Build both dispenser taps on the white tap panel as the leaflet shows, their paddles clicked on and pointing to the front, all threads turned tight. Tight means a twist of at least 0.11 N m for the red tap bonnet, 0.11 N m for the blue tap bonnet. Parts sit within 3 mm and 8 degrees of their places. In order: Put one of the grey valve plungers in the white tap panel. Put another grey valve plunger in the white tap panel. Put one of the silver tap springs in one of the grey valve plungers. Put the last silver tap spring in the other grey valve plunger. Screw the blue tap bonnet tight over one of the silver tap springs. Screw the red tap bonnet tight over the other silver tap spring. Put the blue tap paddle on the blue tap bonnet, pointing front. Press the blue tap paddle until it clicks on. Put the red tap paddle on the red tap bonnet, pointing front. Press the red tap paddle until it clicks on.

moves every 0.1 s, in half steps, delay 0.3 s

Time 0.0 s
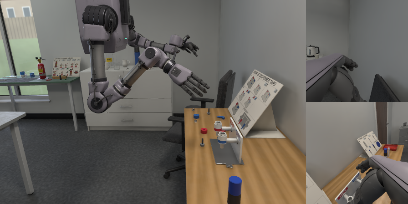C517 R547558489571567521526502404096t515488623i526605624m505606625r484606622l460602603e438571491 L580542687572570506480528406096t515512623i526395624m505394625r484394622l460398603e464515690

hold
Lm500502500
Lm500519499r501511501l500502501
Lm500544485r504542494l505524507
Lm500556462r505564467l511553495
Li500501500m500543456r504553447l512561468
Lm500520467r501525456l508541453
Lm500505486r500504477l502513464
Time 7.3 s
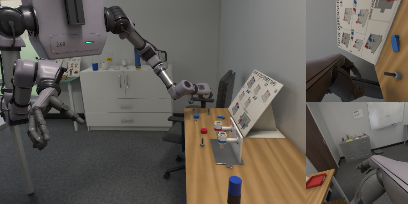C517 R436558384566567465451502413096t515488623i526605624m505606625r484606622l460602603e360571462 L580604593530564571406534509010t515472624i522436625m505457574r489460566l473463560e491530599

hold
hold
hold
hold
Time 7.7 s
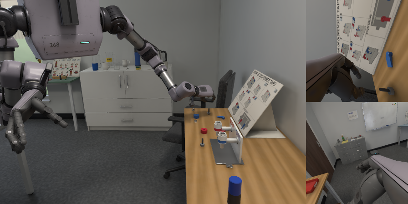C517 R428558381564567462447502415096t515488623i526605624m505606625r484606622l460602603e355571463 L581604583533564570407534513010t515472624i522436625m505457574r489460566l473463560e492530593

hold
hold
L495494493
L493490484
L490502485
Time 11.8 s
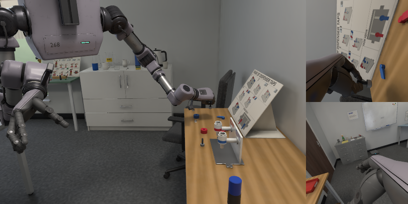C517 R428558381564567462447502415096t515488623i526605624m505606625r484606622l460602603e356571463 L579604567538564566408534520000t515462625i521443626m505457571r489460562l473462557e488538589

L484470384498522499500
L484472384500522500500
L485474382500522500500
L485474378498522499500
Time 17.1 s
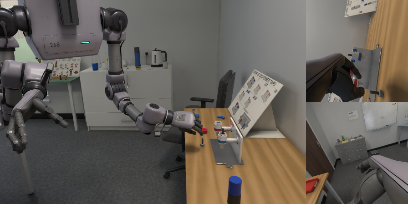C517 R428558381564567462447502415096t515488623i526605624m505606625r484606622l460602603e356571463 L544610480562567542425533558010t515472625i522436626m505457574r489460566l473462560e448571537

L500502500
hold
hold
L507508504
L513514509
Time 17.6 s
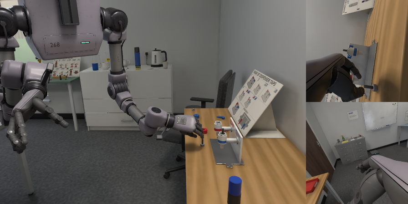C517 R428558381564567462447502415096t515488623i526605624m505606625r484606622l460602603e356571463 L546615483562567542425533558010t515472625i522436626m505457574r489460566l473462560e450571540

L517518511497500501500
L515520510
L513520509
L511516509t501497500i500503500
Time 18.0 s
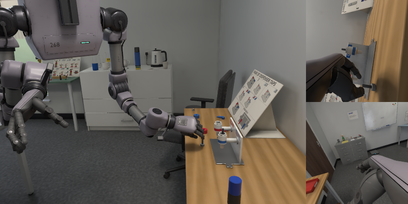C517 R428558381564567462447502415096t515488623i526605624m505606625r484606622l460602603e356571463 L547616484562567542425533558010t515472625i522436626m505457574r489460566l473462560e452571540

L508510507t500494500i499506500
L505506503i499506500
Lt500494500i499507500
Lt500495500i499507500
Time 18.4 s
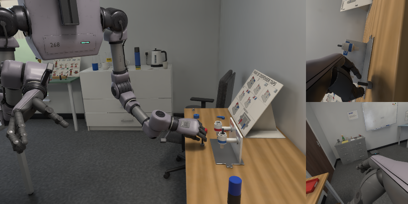C517 R428558381564567462447502415096t515488623i526605624m505606625r484606622l460602603e356571463 L550621486562567541425533557010t515471625i522436626m505457574r489460566l473462560e455571542

Lt500495500i499507500
Lt500498499
Lt501496499i500505498m500500499r500500499l500500499
Li500504498m500500498r500500498l500500498
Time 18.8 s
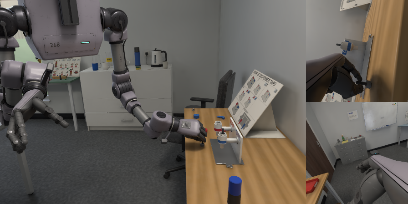C517 R428558381564567462447502415096t515488623i526605624m505606625r484606622l460602603e356571463 L551621486562567541425533557000t515464625i521444626m505457574r489460566l473462560e456571542

Lm500500497r500500497
Li500501499l500500498
L499498502
L499486502
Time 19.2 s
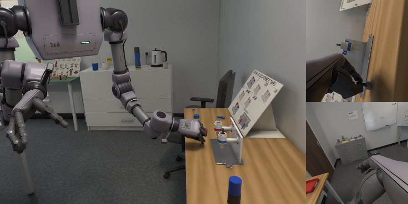C517 R428558381564567462447502415096t515488623i526605624m505606625r484606622l460602603e356571463 L551621486562567541425533557000t514466625i521448626m505457573r489460565l473462559e456571542

L502468501
L507444499
L513422498
L522406498
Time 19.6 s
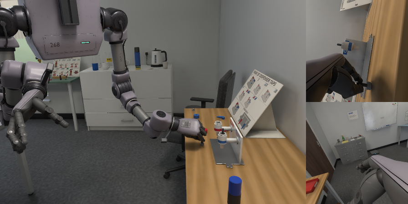C517 R428558381564567462447502415096t515488623i526605624m505606625r484606622l460602603e356571463 L551620486562567541425533557000t514466625i521448626m505457571r489460563l473462557e456571542

L532398499
L546402503503498499500
L553412507
L548436508501500498500
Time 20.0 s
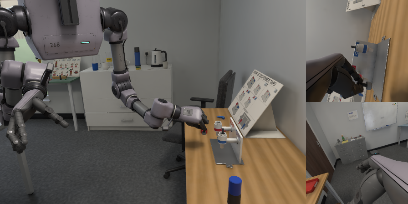C517 R428558381564567462447502415096t515488623i526605624m505606625r484606622l460602603e356571463 L553604486561568541425533558000t514466625i521448626m505457571r489460563l473462557e456571544

L539460508
L527492506
L517516502
L508530502
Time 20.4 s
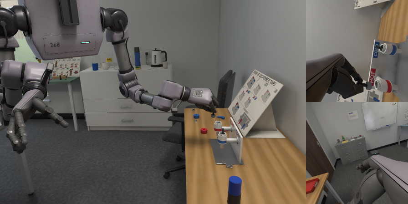C517 R429558381564567462447502415096t515488623i526605624m505606625r484606622l460602603e356571463 L564585487561567541425533558000t514466625i521448626m505457571r489460563l473462557e467570545

L504532502
L502522501
hold
hold
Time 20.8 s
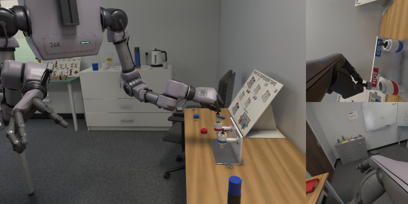C517 R428558381564567462447502415096t515488623i526605624m505606625r484606622l460602603e356571463 L568587488562567542425533558000t514466625i521448626m505457571r489460563l473462557e471569546

hold
L499506497499500502500
L501512494
L503514495499500502500
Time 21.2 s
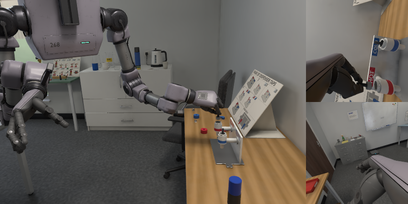C517 R428558381564567462447502415096t515488623i526605624m505606625r484606622l460602603e356571463 L569589488562567542425533558000t514466625i521448626m505457571r489460563l473462557e470569546

L502516496
L501518498499500502500
L500518500
L500518500
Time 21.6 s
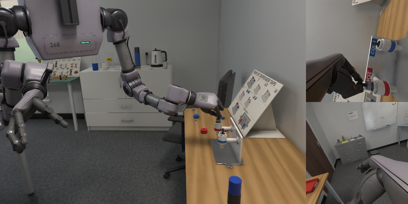C517 R428558381564567462447502415096t515488623i526605624m505606625r484606622l460602603e356571463 L569592487561568541425533557000t514466625i521448626m505457571r489460563l473462557e470569545

L500516500t501496499m500500499r500500499
L500510500t500499499
Lt500501500i500499500m500500501r500500501
Lm500500501r500500501
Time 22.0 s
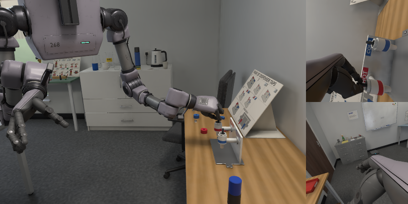C517 R428558381564567462447502415096t515488623i526605624m505606625r484606622l460602603e356571463 L569596487560568541425532557000t514466625i521448626m505457571r489460563l473462557e470569544

Li500497501
L500500500t501500500i500496501
Lt501502499i501494501
Lt501505499i501489500m500500501l500500501
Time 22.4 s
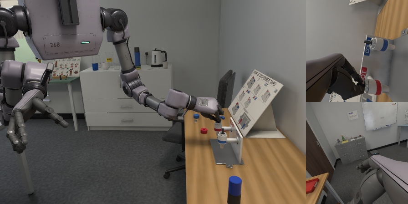C517 R428558381564567462447502415096t515488623i526605624m505606625r484606622l460602603e356571463 L569597487560568541425532557001t514469626i521450625m505457571r489460564l473462557e470569544

Lt501507499i502484500m500500502r500500501l500500502
Lt500505499i501486500r500500502
Lt500501500i500495499l500500502
Lt500498500m500500501
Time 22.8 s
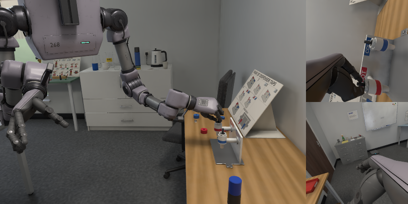C517 R428558381564567462447502415096t515488623i526605624m505606625r484606622l460602603e356571463 L569597487560568541425532557006t515471625i521444627m505457572r489460564l473462557e470569544

L494492499t500501500i500499499r500500501
L482480499t500501500i500498500
L473476515502498501500t500501500
L470480538502494501500
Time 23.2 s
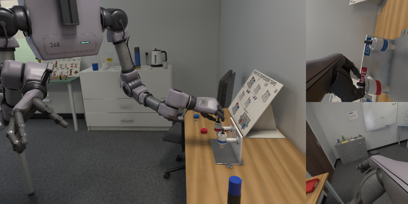C517 R428558381564567462447502415096t515488623i526605624m505606625r484606622l460602603e356571463 L569597487560568541425532557013t515474625i522435626m505457574r489460565l473462559e470569544

L472490571502490501500
L476502601501486503500
L483512618501482503500
L490520618503480504500
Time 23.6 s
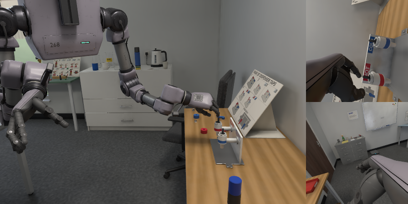C517 R428558381564567462447502415096t515488623i526605624m505606625r484606622l460602603e356571463 L563592493559568543423532555015t515475624i522433626m505457574r489460566l473462559e466569548

L493524620502478505500
L494524618502476505500
L497526622502474505500
L500528621502472505500
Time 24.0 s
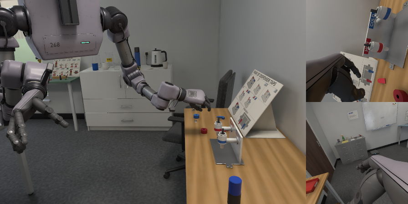C517 R428558381564567462447503415096t515488623i526605624m505606625r484606622l460602603e356571463 L559595519551570551415529545015t515475624i522433626m505457574r489460566l473462559e468561569

L503528618502472505500
L502528620502474505500
L504528621500476504500
L504528621500476504500
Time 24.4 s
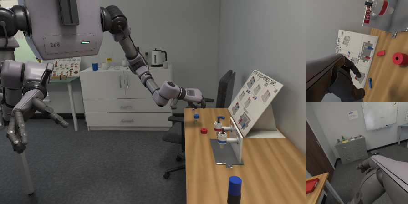C517 R428558381564567462447503415096t515488623i526605624m505606625r484606622l460602603e356571463 L558601546537571560407525527015t515475624i522433626m505457574r489460566l473462559e475547587

L506528618500478504500
L505532619501480503500
L505536615501484503500
L504538600501488503500
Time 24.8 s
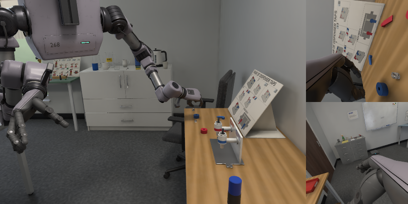C517 R428558381564567462447502415096t515488623i526605624m505606625r484606622l460602603e356571463 L559608573523573565403522510015t515475624i522433626m505457574r489460566l473462559e483532597

L504536575501492503500
L503530549
L501518523
L501506507
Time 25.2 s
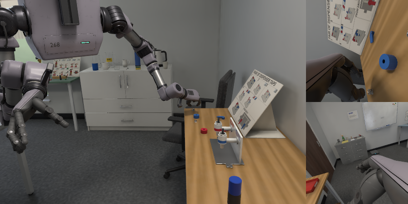C517 R428558381564567462447502415096t515488623i526605624m505606625r484606622l460602603e356571463 L560616597514572567402520499015t515475624i522433626m505457574r489460566l473462559e485525600

hold
hold
L502508505
L502516513498500499500
L502522517
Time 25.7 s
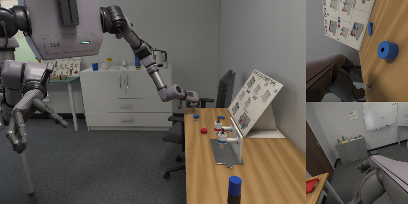C517 R428558381564567462447502415096t515488623i526605624m505606625r484606622l460602603e356571463 L560619601514573567402520499015t515475624i522433626m505457574r489460566l473462559e483528599

L502522517
L503518515
L502516513t500498500i500502500
L501510510t500494500i499506500
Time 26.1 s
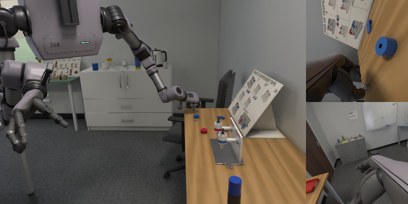C517 R428558381564567462447502415096t515488623i526605624m505606625r484606622l460602603e356571463 L561622604514573567402520499015t515475624i522433626m505457574r489460566l473462559e482531598

L502506505
Lt500495500i499506500
Lt500496500i499506500
Lt500496500i499506500
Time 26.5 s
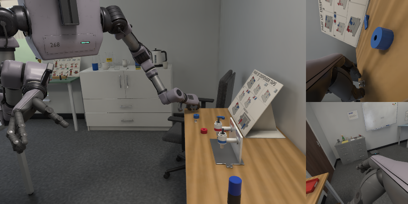C517 R428558381564567462447502415096t515488623i526605624m505606625r484606622l460602603e356571463 L561626606514573567402520498012t515473624i522435626m505457574r489460566l473462559e481534596

Lt500495500
Lt501496499i500505498r500500499
Lt501494498i499506497m500500497r500500497l500500497
hold
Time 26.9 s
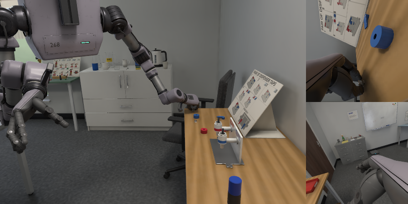C517 R428558381564567462447502415096t515488623i526605624m505606625r484606622l460602603e356571463 L561626607514573567402520498004t515468625i521441626m505457574r489460566l473462559e481534596

Lt501491498i499509498m500500497r500500497
L500498500m500500497r500500497l500500498
L500484496
L501470485t502492498m500500497r500499497l500500498
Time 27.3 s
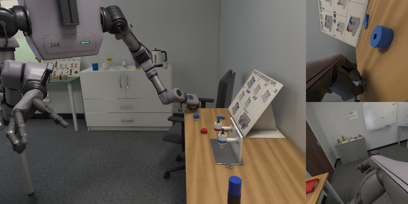C517 R428558381564567462447502415096t515488623i526605624m505606625r484606622l460602603e356571463 L561626607514573567402520499003t514467625i521442626m505457572r489460564l473462557e481534596

L503454458
L502448430
L503452408t503492498m500499498l500499499
L503460395
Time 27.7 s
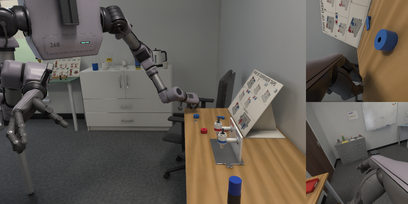C517 R428558381564567462447502415096t515488623i526605624m505606625r484606622l460602603e356571463 L561622605514573567402520499002t514467625i521443627m505457569r489459561l473462555e482530598

L503464383
L503468383
L502472385
L503474383
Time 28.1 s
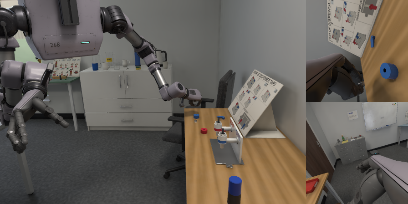C517 R428558381564567462447502415096t515488623i526605624m505606625r484606622l460602603e356571463 L562612587514573567402520499002t514467625i521443627m505456566r488459559l473461554e487527598

L500474384
L500472384500502500500
L498472387500514500500
L497470389501528498500
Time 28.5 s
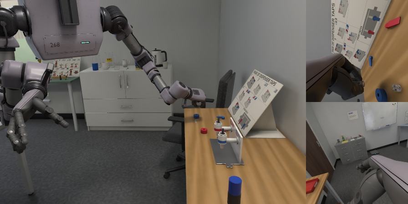C517 R428558381564567462447502415096t515488623i526605624m505606625r484606622l460602603e356571463 L562605561514573567402520498003t515467625i521443627m505456566r488459559l473461554e484543587

L495470388501542498500
L495472390500554500500
L496470391500566500500
L498470392500572500500
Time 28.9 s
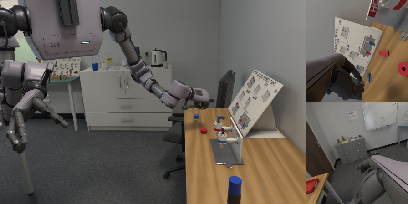C517 R428558381564567462447502415096t515488623i526605624m505606625r484606622l460602603e356571463 L562599535521573565402520509003t515467625i521443627m505456566r488459559l473461554e478558570

L499472394499574502500
L501474391497578501500
L502474394497578501500
L503476395497576501500
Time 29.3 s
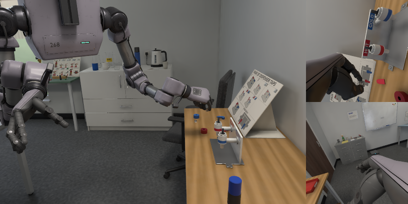C517 R428558381564567462447502415096t515488623i526605624m505606625r484606622l460602603e356571463 L562592510548572550417520552003t515467625i521443627m505456566r488459559l473461554e472562565

L508482390497572501500
L509490393499562502500
L508502406499548502500
L507516426497534501500
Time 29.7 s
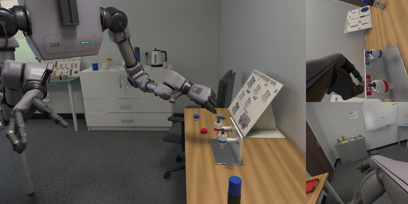C517 R428558381564567462447502415096t515488623i526605624m505606625r484606622l460602603e356571463 L563586484567572515459519589003t515467625i521443627m505456566r488459559l473461554e476562565

L503528454497520501500
L500532479499510502500
L500522496499506502500
L500510500499502502500
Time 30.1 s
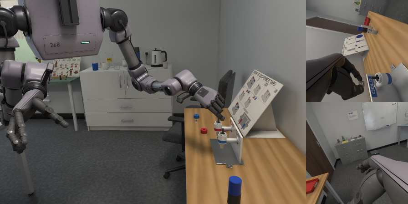C517 R428558381564567462447502415096t515488623i526605624m505606625r484606622l460602603e356571463 L565586462569572490494519598003t515467625i521443627m505456566r488459559l473461554e481564553

hold
L500500500
L500500500
L502506501
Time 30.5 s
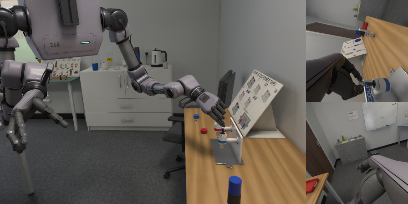C517 R428558381564567462447502415096t515488623i526605624m505606625r484606622l460602603e356571463 L565590459568572486499520598003t515467625i521443627m505456566r488459559l473461554e481565550

L502514501503500499500
L500516500
L501516498
L500518500
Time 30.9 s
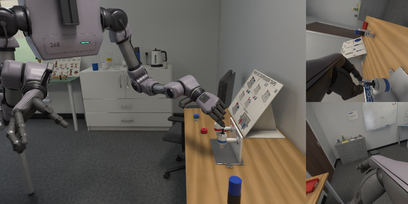C517 R428558381564567462447502415096t515488623i526605624m505606625r484606622l460602603e356571463 L565591459567573486498520598003t515467625i521443627m505456566r488459559l473461554e481565550

L500518500
L500518500
L500514500t501494499i499506498
L500510500t501498499i500502499
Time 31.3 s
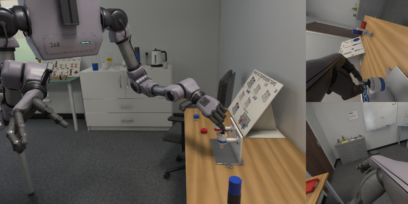C517 R428558381564567462447502415096t515488623i526605624m505606625r484606622l460602603e356571463 L565594459568572487498519598003t515467625i521443627m505456566r488459559l473461554e480566549

Lt500501500i500499500
hold
L500500500t500501500i500499500
Lt500501500i500499500
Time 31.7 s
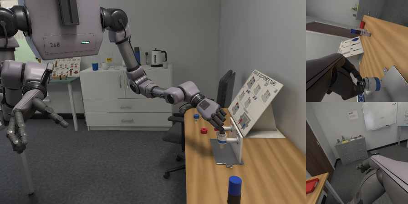C517 R428558381564567462447502415096t515488623i526605624m505606625r484606622l460602603e356571463 L565598459568572487498519598003t514468625i521442627m505456566r488459559l473461554e479566548

Lt500503500i500497500
Lt501505500i501493500m500500502r500501502l500501502
Lt501506499i501493499m500501505r500501504l500501504
Lt501503499m500500506r500501505l500501504
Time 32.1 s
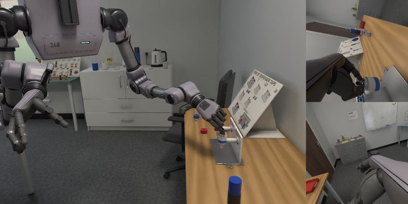C517 R428558381564567462447502415096t515488623i526605624m505606625r484606622l460602603e356571463 L565598459568572487498519598006t514469625i521441627m505456566r488459559l473461554e479566548

Lt500500499i500498499m500500505r500500504l500500503
Lt500499500m500500503r500500503l500500502
L494494503t500500501i500499500m500500502
L485484510500496500500t500501500
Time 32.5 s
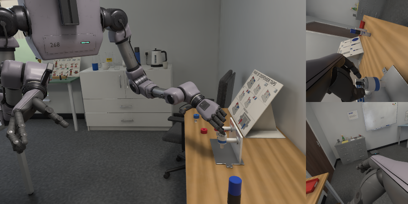C517 R428558381564567462447502415096t515488623i526605624m505606625r484606622l460602603e356571463 L565598459568572487498519598014t515474624i522434626m505456570r489460563l473462557e479566548

L476478528500484500500m500500501
L464476553500468500500
L460482576499450502500
L464488594499434502500
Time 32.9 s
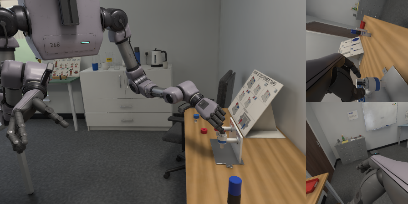C517 R428558381564567462447502415096t515488623i526605624m505606625r484606622l460602603e356571463 L564596460568572488497519598014t515474625i522433626m505456574r489460566l473462559e478566550

L472496601500424500500
L478506607500418500500
L482514607498424499500
L486520609500434500500
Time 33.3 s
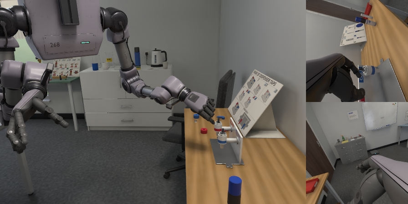C517 R428558381564567462447502415096t515488623i526605624m505606625r484606622l460602603e356571463 L556592477567574512463519591015t515475624i522433626m505456574r489460566l473462559e466567556

L489526611502452501500
L490532613503472499500
L492536614
L493540613
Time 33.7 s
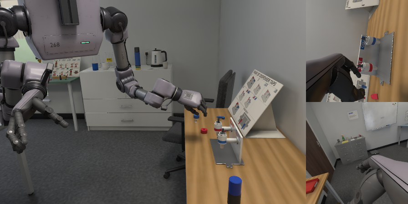C517 R428558381564567462447502415096t515488623i526605624m505606625r484606622l460602603e356571463 L551595502550575543421520558015t515475624i522433626m505456574r489460566l473462559e459566560

L498542608500498500500
L498546606
L504550600
L510552585
